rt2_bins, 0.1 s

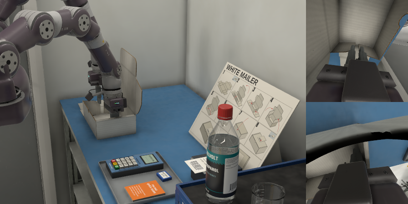R 449 75 806, 0 -16 -99, 0 -99 16, 0. L 447 267 853, 1 1 -100, -100 0 -1, 15. Base. Camera 71 -1364 1494, 32 87 -37, 94 -35 -1

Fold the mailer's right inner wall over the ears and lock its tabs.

0 128 129 126 128 128 128 255 128 128 128 128 128 128 207 128 128 128
